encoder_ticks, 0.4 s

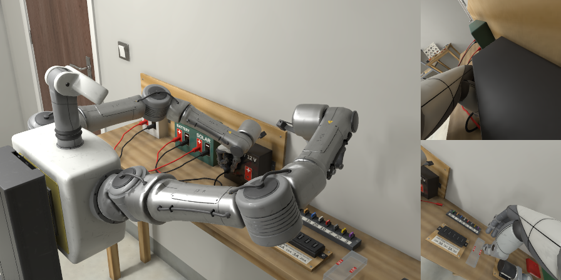R joints 116 106 -103 103 -82 62 -160, 543 -447 1200, 0 0 -100, 100 0 0, 25, tips 15 30 134, 26 71 135, 7 71 135, -11 44 71. L joints 92 17 -98 67 85 -101 158, 722 64 930, 5 0 -100, 2 -100 0, 9, tips 17 -38 133, 26 -63 136, 6 -63 135, -11 -46 60. Torso joints 724. Base. Camera -428 -1021 1859, 62 64 -45, 72 -69 1
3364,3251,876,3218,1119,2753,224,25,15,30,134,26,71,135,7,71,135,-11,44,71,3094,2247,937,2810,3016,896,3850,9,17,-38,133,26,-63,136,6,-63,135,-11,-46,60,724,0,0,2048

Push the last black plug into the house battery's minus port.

3363,3250,875,3217,1119,2752,224,25,15,29,134,26,71,136,7,72,135,-11,44,71,3095,2252,940,2821,3015,894,3857,0,17,-37,133,26,-64,136,7,-63,135,-11,-46,61,724,0,0,2048
